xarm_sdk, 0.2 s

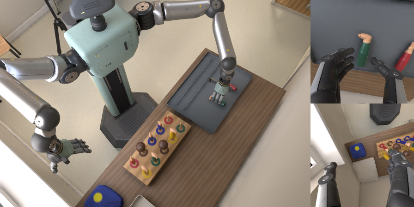R 431 -440 463, 0 0 -100, 0 100 0, 126, tips 0 -75 145, 23 74 147, 0 74 147, -23 74 147. L 534 391 68, 7 -7 -99, -24 97 -9, 40, tips 0 30 145, 23 -28 147, 0 -28 147, -23 -28 147. Base. Camera 882 -292 1454, -37 24 -90, 64 76 -6
right.set_servo_cartesian([431.2, -440.3, 462.9, 180.0, -0.1, 179.9])
right.set_gripper_position(850)
right.move_thumb(0.0, -75.3, 145.1)
right.move_index(23.0, 73.7, 146.7)
right.move_middle(0.0, 73.7, 146.7)
right.move_ring(-23.0, 73.7, 146.7)
left.set_servo_cartesian([533.9, 391.4, 67.9, -174.9, 2.8, -165.6])
left.set_gripper_position(270)
left.move_thumb(0.0, 29.7, 145.2)
left.move_index(23.0, -27.7, 146.6)
left.move_middle(0.0, -28.1, 146.6)
left.move_ring(-23.0, -27.9, 146.7)
base.move(0.0, 0.0, 0.0)

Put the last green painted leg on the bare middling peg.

right.set_servo_cartesian([431.0, -440.3, 462.5, 180.0, -0.1, 180.0])
right.move_index(23.0, 73.6, 146.8)
right.move_middle(0.0, 73.6, 146.8)
right.move_ring(-23.0, 73.6, 146.8)
left.set_servo_cartesian([535.5, 395.8, 61.2, -176.8, 4.6, -167.2])
left.move_thumb(0.0, 29.5, 145.1)
left.move_index(23.0, -27.6, 146.6)
left.move_middle(0.0, -27.5, 146.6)
left.move_ring(-23.0, -27.7, 146.6)
base.move(0.1, -0.2, 0.0)
